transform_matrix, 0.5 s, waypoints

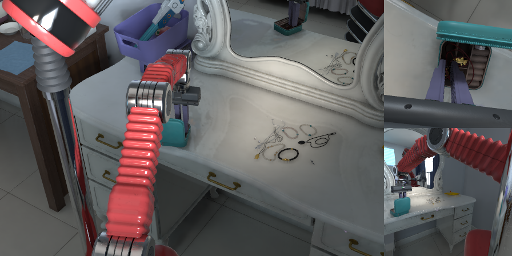R 283 688 829, 0 0 -100, -92 40 0, 11. Camera 43 -837 2037, 14 77 -62, 98 -20 -4
matrix: -0.402 -0.916 0.004 0.283 -0.916 0.402 0.002 0.688 -0.003 -0.003 -1.000 0.829; gripper: 0.011

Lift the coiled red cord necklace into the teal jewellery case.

matrix: -0.402 -0.916 0.005 0.283 -0.916 0.402 0.002 0.688 -0.003 -0.003 -1.000 0.839; gripper: 0.016
